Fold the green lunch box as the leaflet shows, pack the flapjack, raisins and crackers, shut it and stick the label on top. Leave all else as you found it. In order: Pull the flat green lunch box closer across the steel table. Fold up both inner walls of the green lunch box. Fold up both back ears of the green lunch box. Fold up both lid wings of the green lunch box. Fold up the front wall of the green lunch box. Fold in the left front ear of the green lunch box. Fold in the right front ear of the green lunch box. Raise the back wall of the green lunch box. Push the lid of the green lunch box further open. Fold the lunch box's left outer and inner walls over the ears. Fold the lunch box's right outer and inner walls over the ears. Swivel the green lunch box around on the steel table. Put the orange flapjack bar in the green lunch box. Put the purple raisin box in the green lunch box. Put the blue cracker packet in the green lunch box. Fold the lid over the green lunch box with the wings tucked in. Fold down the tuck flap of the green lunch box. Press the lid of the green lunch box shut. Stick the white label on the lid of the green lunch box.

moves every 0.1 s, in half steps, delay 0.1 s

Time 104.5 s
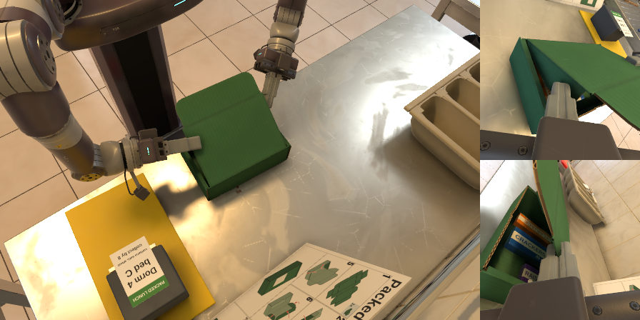C561 R482662353593519532532417455005e427583335 L520665380475547415409458503000e532570433

hold
hold
L512454535506508492500
L519410562511514481500
L492388545519522469500
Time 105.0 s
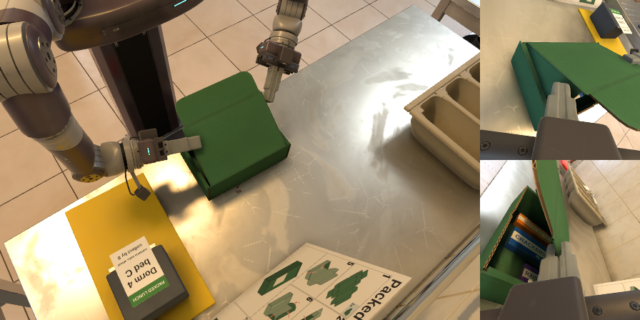C561 R482662353593518533532417455005e427583335 L522659385475551418408462505000e532566435

L451392501524528458500
L413424460529530454500
L385464440527528458500
L374490435520522467500
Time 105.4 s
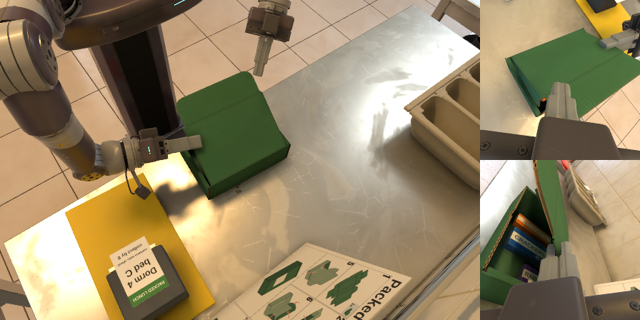C561 R482662354593518533532417455005e427583335 L510642384479571433402489518000e510538440

L373502437512516479500
L384514442506510492500
R498502499501502503500 L398524449501504498500
L424534474
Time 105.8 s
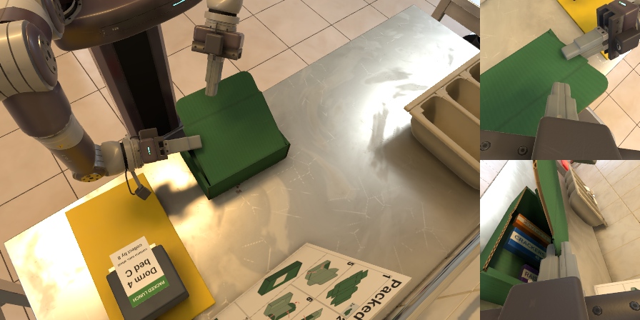C561 R482662354592518533533417455005e428583335 L485644370483579441404500527000e490535434

L448540502496500503500
L472544513495500502500
L487546514495502502500
L497548507495502502500
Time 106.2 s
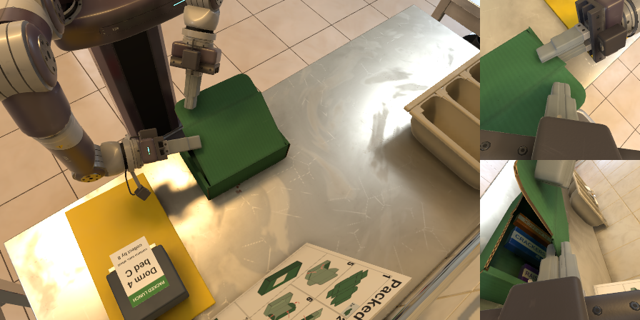C561 R482663354592519534533416457005e427583335 L476652370483577439404501527000e484543431

L503552499496500503500
L510546489497500501500
L512540484497500501500
L513530482
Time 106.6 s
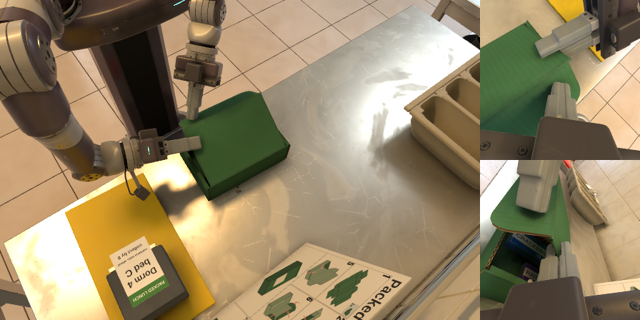C561 R482663354592520533533416457005e427583335 L477661368482575436404501528000e485551425

R500496504505502498500 L515526483
R497502512499500493500 L511528487502500501500
R494508517492496489500 L507534495502498501500
R490516520486496487500 L503532499
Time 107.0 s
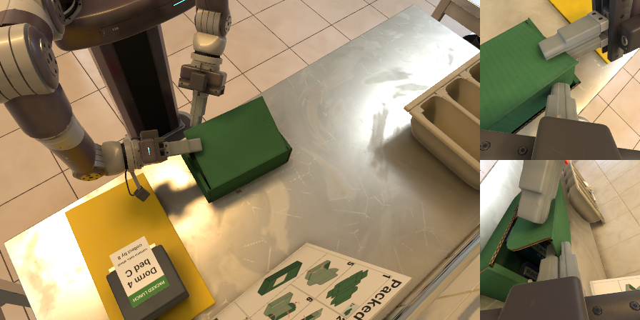C561 R482665353594519529530413461005e427584335 L478665365481574435404500529000e487556422

R490518520485496486500 L500528504
R490520520486494487500 L497520507
R491520518487494489500 L496508513
R493514514493496497500 L500478522504494497500
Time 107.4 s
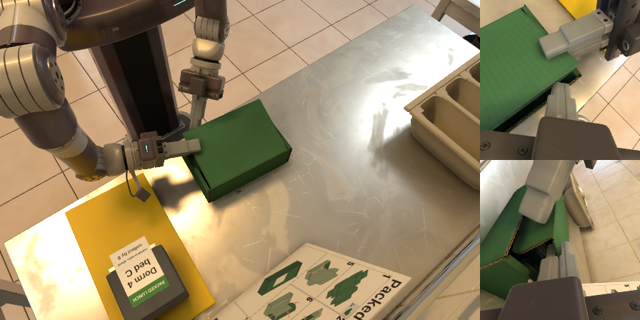C561 R481668355595513528520405474005e427591334 L477670368481574436404500528000e487560420

L510448529506490496500
R496506509 L538440523512490497500
L565450503517490497500
L584486478517492497500
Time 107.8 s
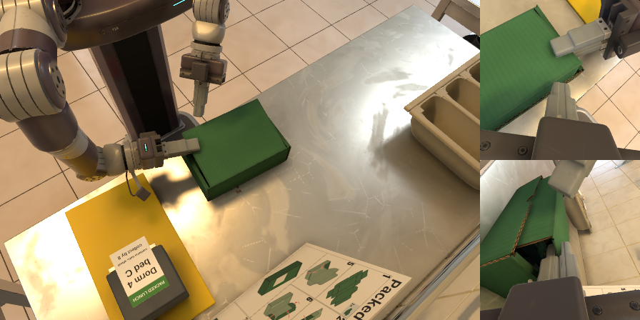C561 R481669356595513528519404478005e426594334 L482661372486579440403500523000e486551425

R499504502504498502500 L586520464513496495500
L560524473508500497500
hold
L504498500501498498500
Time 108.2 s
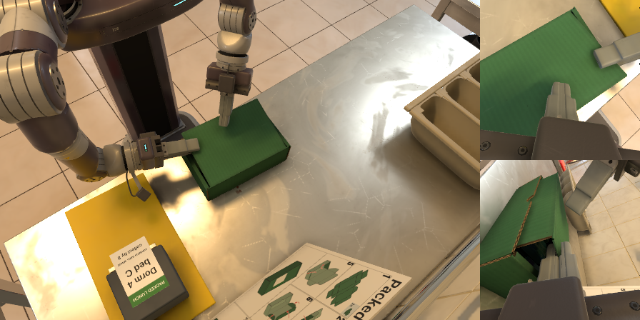C561 R481669356595512529519404478005e426594334 L495663366488584447402499521000e495550420

L501498503
hold
R500502504502500505513
R498496504499500511500
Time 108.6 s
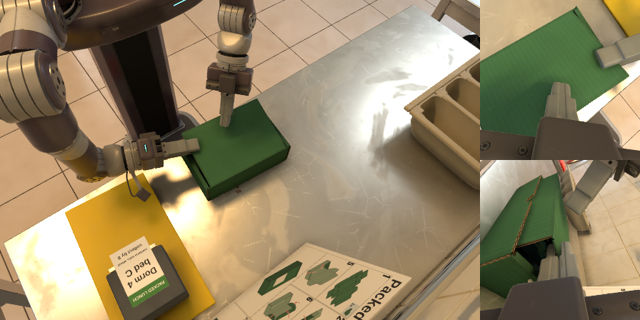C561 R481670356595512529519404478010e426594334 L495663366489584447402500521000e495550420

R493488501495500515500
R479484497486500524500
R464484492481500531508
R447478486483500530500
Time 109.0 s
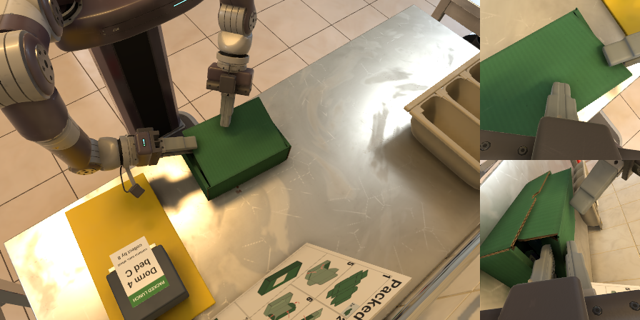C561 R478668355592527527532407484026e425586334 L496663366489584447402500521000e495550420

R434474475487502523500 L498502504
R430484451488510503500 L493522514
R431500427487520485500 L488544525
R431510413489528477500 L490548522
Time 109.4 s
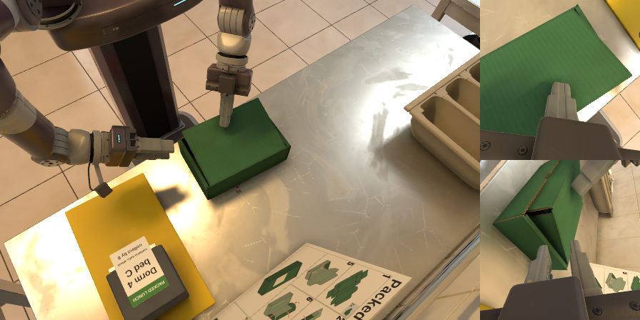C561 R465664347591538519540409491026e414572334 L495666368489584447402500520000e495552420

R430512411488530474500 L495538511
R432512412488530474500 L498524504
R433510413487530476500 L500516504
R435510413487530476500 L501510503
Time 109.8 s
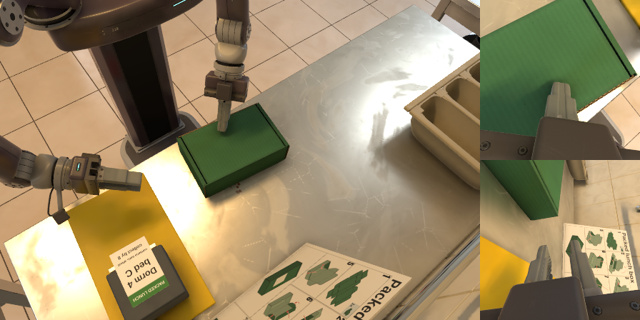C561 R450667328598522496521403492026e395584332 L494673369489584447402500521000e495558418

R436510412488530474500 L505502503500502500500
R440512409489528477500 L532468502496520503500
R447514408490524480500 L567436499492540503500
R469516416493514488500 L600438490492550503500
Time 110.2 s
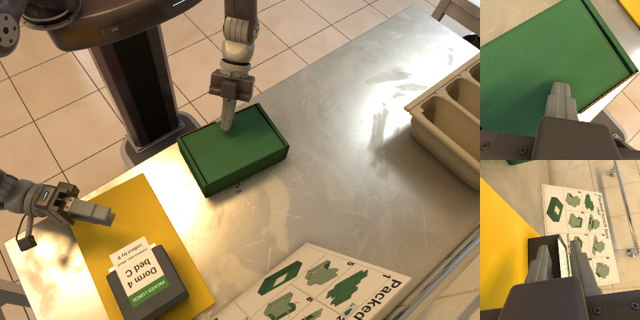C561 R436670309597504476504400498026e383598333 L498670369483583447405500530000e499558418

R492516434 L614464479492550503500
R501508461 L608482479494544504500
R500502487500504500500 L583488484495532502500
R497498501 L545490495497518501500
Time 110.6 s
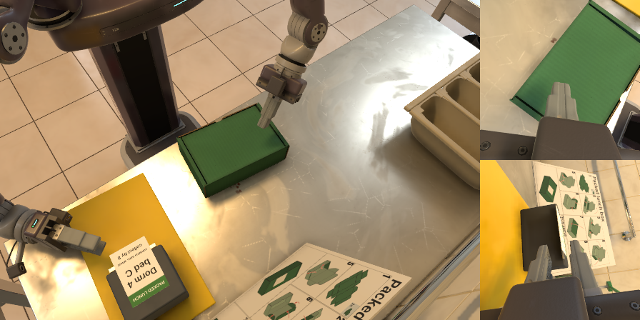C561 R434673297596500473500400500026e383607334 L519663365463579451420499560000e519555418

L515494501
hold
L499500502498500499500
hold
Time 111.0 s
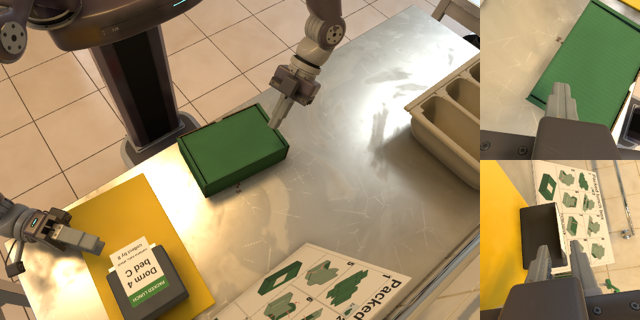C561 R433672297596500471500400500026e383607335 L523662364461579453423500564000e524557418

hold
hold
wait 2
R500496504
hold
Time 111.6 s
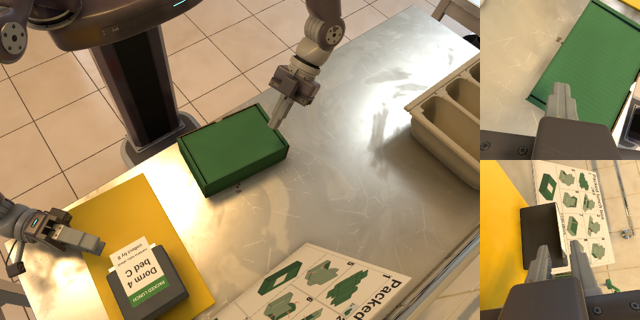C561 R434673297596500471500400500026e383607335 L523662364461579452423500564000e524557418

L501498503
R501498503
hold
R519498498500500500494
R547498489
